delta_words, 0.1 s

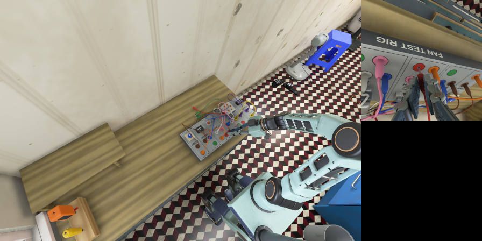R 330 864 391, -62 78 13, -24 -3 -97, 11. Base. Camera 952, 4 88 47, 100 -4 0

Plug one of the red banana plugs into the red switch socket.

R down 4 tipaway 0 close 11 B500500500
